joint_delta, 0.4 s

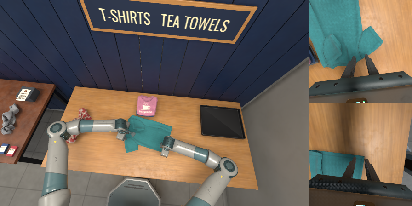R joints 76 48 -90 124 -104 87 -2, 487 -219 835, 0 0 -100, -98 21 0, 35. L joints 85 28 -95 107 -97 84 -22, 558 89 860, 0 0 -100, -98 20 0, 36. Torso joints 682. Base. Camera 286 -121 1970, 47 2 -88, 11 -99 4

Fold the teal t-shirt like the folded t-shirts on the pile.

L482490492601476508613500 B500500500
